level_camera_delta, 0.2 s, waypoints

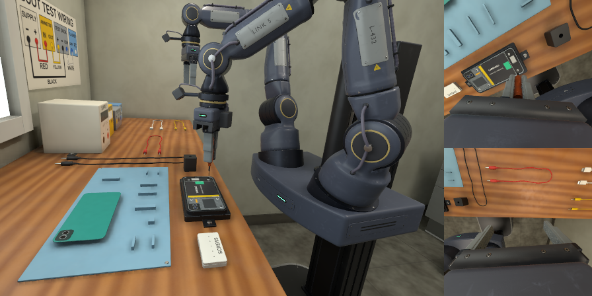R -123 15 943, 0 100 0, -32 0 95, 110. L -17 183 569, 0 100 0, 33 0 94, 14. Camera 1085, 2 27 96, 100 -7 0

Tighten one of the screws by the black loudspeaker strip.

R500500500500500500500 L500501500499499500487
